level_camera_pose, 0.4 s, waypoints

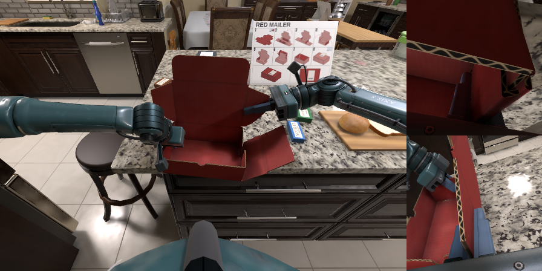R 132 292 426, -94 33 8, 9 3 100, 2. L -104 404 391, 5 86 50, -99 0 10, 9. Base. Head 0 43. Camera 1349, 0 68 73, 100 0 0
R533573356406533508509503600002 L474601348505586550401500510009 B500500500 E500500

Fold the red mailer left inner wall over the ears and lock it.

R533575356406534506508504600026 L474601348503586551400499509009
